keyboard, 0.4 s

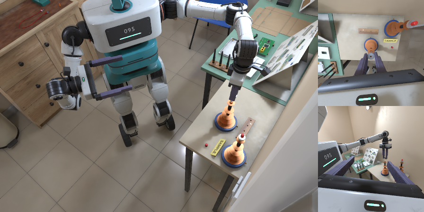R -190 678 641, 94 7 33, 30 24 -92, 128. L 255 841 629, 0 100 1, -46 0 -89, 25. Base. Camera 1074, -6 82 57, 100 8 0

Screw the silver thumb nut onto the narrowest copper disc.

L> a1 f9 x25
